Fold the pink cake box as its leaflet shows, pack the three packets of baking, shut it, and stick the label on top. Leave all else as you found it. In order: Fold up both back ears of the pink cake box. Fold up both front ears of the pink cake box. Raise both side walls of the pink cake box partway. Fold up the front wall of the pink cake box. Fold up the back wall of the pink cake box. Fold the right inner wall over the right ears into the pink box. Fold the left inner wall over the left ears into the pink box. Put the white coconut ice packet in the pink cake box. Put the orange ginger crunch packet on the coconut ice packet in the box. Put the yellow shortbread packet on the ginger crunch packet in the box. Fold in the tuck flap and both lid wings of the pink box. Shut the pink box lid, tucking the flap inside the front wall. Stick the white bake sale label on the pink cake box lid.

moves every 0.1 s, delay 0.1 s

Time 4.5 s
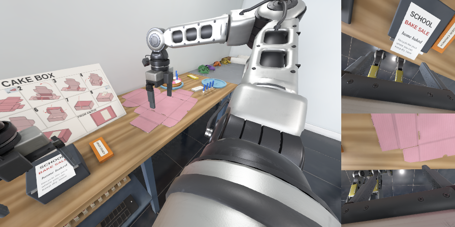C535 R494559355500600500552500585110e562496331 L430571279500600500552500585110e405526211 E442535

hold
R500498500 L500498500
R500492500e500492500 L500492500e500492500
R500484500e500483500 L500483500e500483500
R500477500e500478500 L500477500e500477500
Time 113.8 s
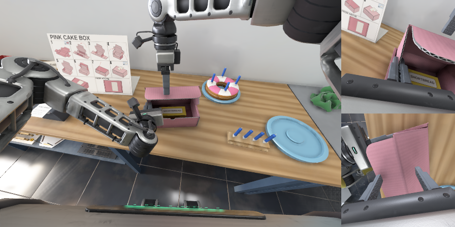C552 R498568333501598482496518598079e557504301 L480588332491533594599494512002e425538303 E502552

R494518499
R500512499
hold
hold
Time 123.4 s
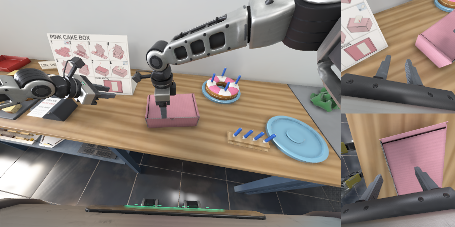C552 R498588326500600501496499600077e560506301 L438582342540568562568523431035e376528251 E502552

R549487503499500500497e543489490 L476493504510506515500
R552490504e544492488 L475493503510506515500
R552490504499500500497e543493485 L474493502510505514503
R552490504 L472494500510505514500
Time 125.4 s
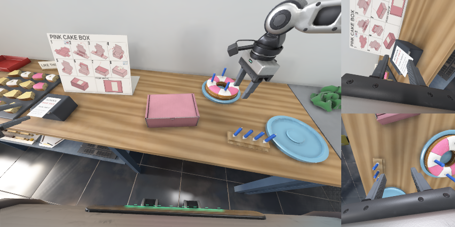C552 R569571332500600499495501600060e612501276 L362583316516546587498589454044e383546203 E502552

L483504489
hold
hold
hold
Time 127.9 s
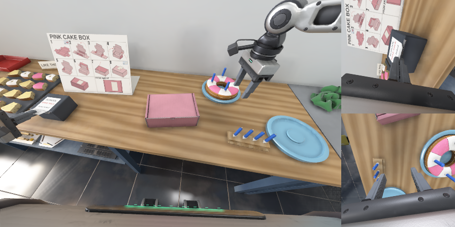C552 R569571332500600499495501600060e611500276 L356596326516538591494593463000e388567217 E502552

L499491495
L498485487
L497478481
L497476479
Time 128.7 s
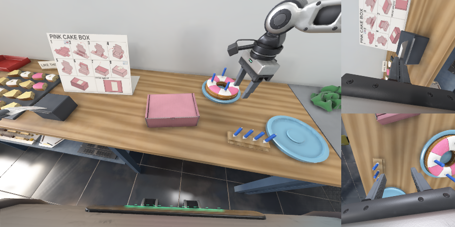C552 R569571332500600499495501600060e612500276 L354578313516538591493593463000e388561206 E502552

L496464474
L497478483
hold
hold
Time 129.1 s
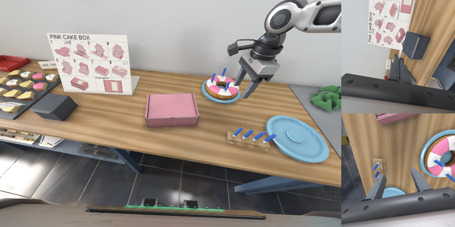C552 R568571332500600499495501600060e611501276 L353566304516538591493593463000e389557199 E502552

L500500501
L503500502
L519501514500499500500
L536502527500498500500
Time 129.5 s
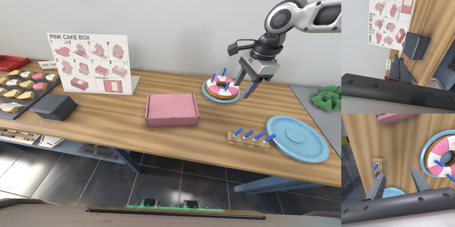C552 R568571332500600499495501600060e611500276 L354567305515537591494593463000e390557199 E502552

L544501533
L545501533500498500500
L544502533
L544502532500498500500
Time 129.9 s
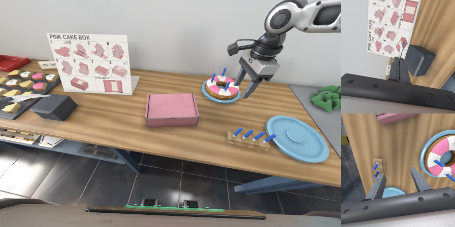C552 R569571332500600499495501600060e611500276 L372567319513538592494593463000e388554199 E502552

L543502531e481472520
L542501529500499499500e484483526
L541501529e490503531
L541501531500498500500e492511536
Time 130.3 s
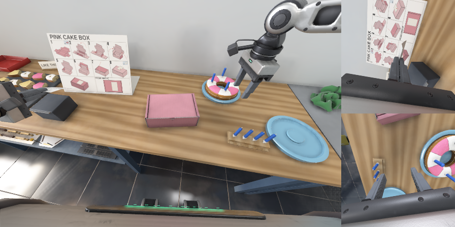C552 R568571332500600499495501600060e611500276 L391568332512538592495593462000e380544208 E502552

L537500528e492504536
L529500522501498500500e492493533
L522500518500498500500e489474531
L522501517e489460537
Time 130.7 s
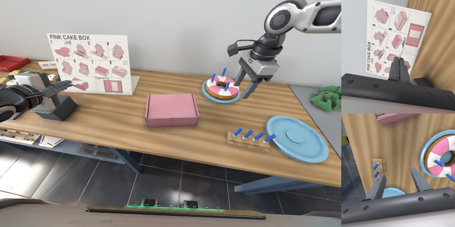C552 R568571331500600499495501600060e611500276 L405569343509537592496593463000e377545222 E502552

L529502519500499500500e492452547
L536501521500498499500e500452558
L543500521e507461561
L549501519501498499500e514476561
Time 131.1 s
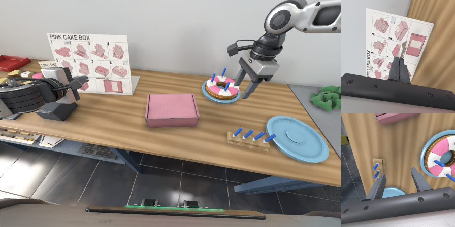C552 R569571332500600499495501600060e611501276 L418569351507538592496593462000e374527242 E502552

L554502514e519490558
L555502507500498500500e521500552
L554503500500498500500e526504549
L554503494500498500500
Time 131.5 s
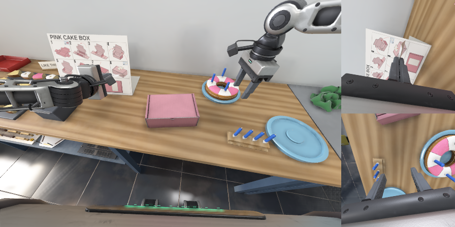C552 R569571332500600499495501600060e611501276 L441570356505537593498593463000e381521266 E502552

L553502489500498500500
L552502484499498500500
L550502481500498500500e541503540
L550502480500498500500e545504538
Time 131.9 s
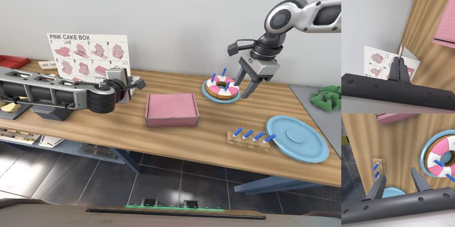C552 R568571332500600499495501600060e611500276 L464571350503538593499593462000e395522286 E502552

L550502480500498500500e551507535
L550502480500498500500
L550502480500498500500e558510526
L551502480500498500500e560509521
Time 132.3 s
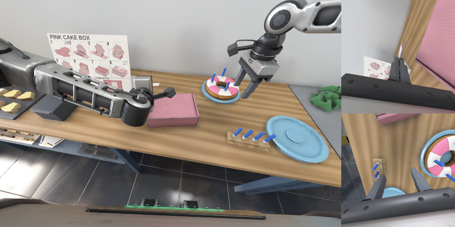C552 R569571332500600499495501600060e611501276 L488572341499538593501593462000e422526303 E502552

L551502480500498500500e562509515
L551502480
L541502483500499500500
L521501491
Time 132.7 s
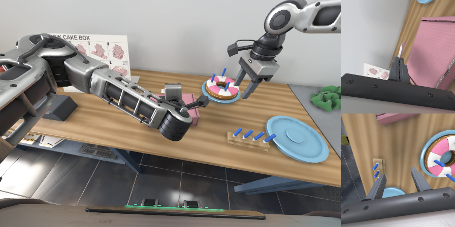C552 R568571332500600499495501600060e611501276 L507573333497538593501593462000e442530307 E502552

hold
hold
hold
L500510500
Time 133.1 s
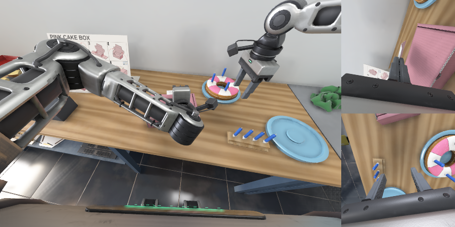C552 R569571332500600499495501600060e611501276 L510573332497538593501593462000e448531308 E502552

L500521500
L500525500
L501524500
L501525497
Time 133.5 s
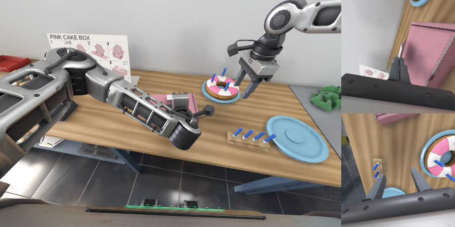C552 R569571332500600499495501600060e611501276 L510581332497538593501593462000e449536307 E502552

L500526493
L500523492e508512497
L500519494
L500516496
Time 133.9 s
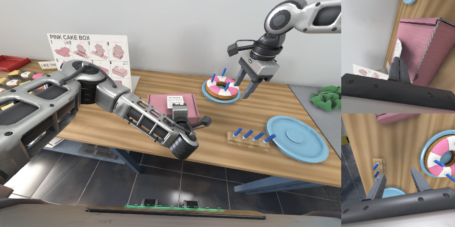C552 R569571332500600499495501600060e612501276 L510592329497537593501593463000e451542306 E502552

L500512497500500500510
L500505498
L500500498
L500499496
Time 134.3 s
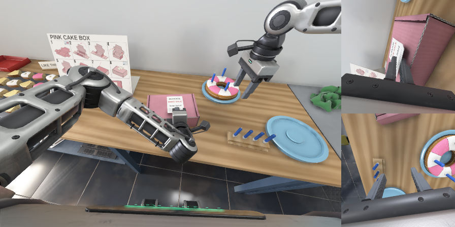C552 R569571332500600499495501600060e611501276 L510595329497537593502593463010e452545305 E502552

L500498494
L501495489
L501493484499500500500
L501492484494500500503
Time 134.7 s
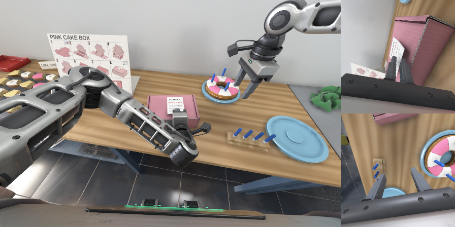C552 R569571331500600499495501600060e612501276 L510594325497538593501593462010e453545305 E502552

L500494491489499500490
L499502515485499500500
L499509535485500499500e478489503
L498514529491500499500e485493502
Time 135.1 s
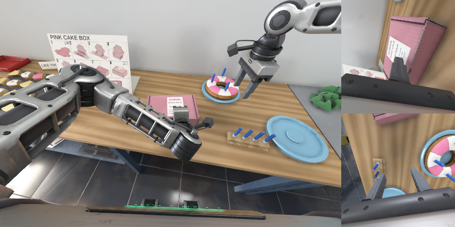C552 R568571332500600500495501600060e611501276 L510593326496553585502585447000e450544306 E502552

L499513511
L500503500
L500493502499500500500
L500492519494500500500
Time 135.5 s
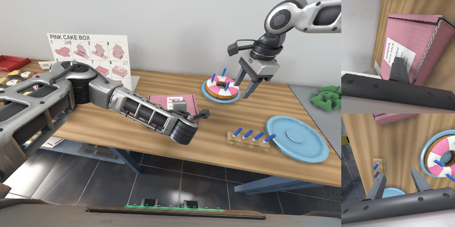C552 R568571332500600500495500600060e611501276 L510596331497557582502582443000e446542306 E502552

L499497533489500500500
L499505526492500499500
L499510509
L500503500
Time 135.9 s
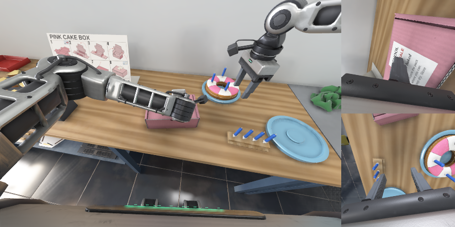C552 R569571331500600499495501600060e612501276 L510596341497566575503575434000e442539306 E502552

L500493502499500500500
L499492518495500500500
L499497533491500500500
L499505526
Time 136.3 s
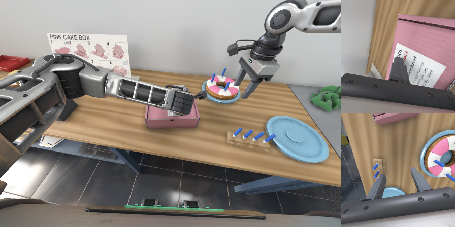C552 R568571332500600499495501600060e611501276 L509594346497569572503572431000e441538307 E502552

L500510509e501500500
L500503499500501500500
L499490498500501500510
L494475493500500500507
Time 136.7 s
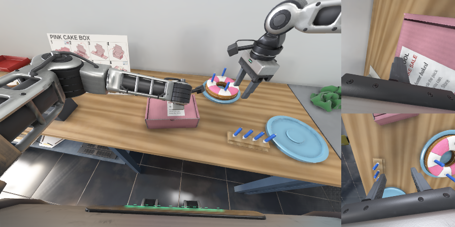C552 R569571332500600500495500600060e611501276 L509596351498572569503569428000e441537307 E502552

L486464488500500500515
L472468485
L460478485500500500521
L454485485
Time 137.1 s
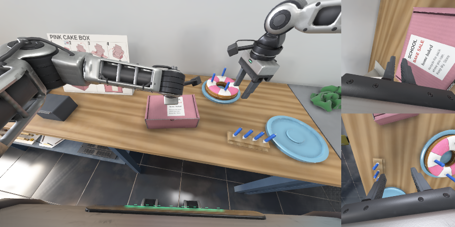C552 R568571332500600499495501600060e611501276 L501583346498572570502570428026e433531306 E502552

L453487485500499500512e454488484
L453487485e454488480
Re500500500 L453488486499500500512e454489475
L453488486
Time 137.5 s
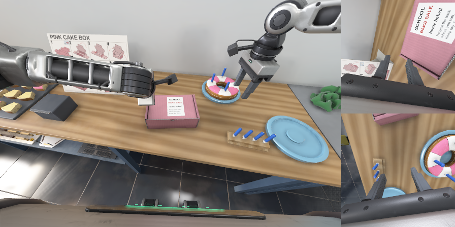C552 R568571332500600499495501600060e611501276 L481577339498572570503570428050e413526299 E502552

L456488486
L473493491
L490498497
hold
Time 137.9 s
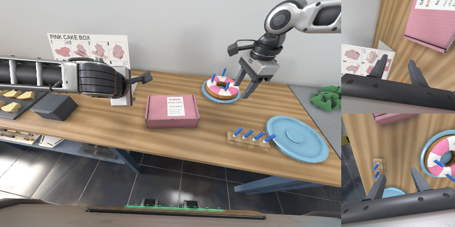C551 R569571332500600499495501600060e612501276 L466573334498572569503569428050e397524287 E502552

hold
hold
hold
hold
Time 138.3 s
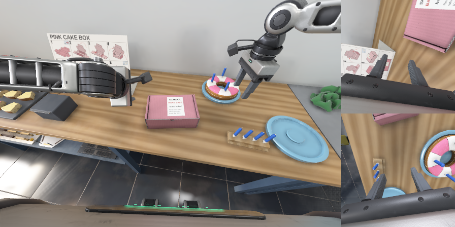C552 R569571332500600499495501600060e612501276 L466573334498572569503569428050e396524287 E502552

hold
hold
hold
hold
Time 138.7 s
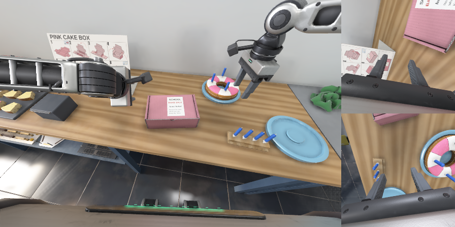C552 R569571332500600499495501600060e612501276 L466573334498572569503569428050e396524287 E502552

done
